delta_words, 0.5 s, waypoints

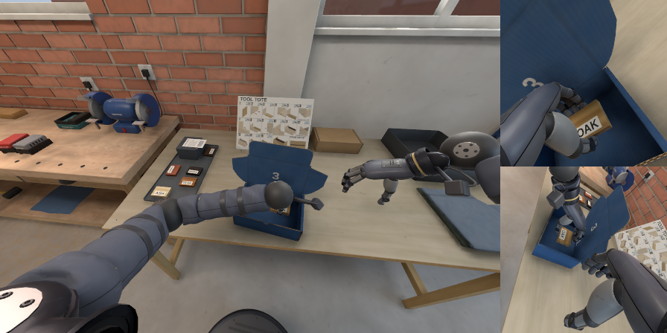R 336 398 306, 0 100 0, -86 0 51, 80, tips 15 -1 125, 21 94 126, 4 94 126, -13 95 122, -28 96 107. L 115 537 356, 0 100 0, -27 0 -96, 47, tips 14 -17 124, 21 -79 125, 4 -79 125, -13 -79 121, -27 -77 110. Base. Head 11 43. Camera 616, 0 68 73, 100 0 0

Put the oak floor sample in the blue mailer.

R right 0 close 1t500500500i500500500m500500500r500499500l500500500 L down 53 tipaway 0 close 15t500483497i500510499m500506499r500502500l500500500 B500500500
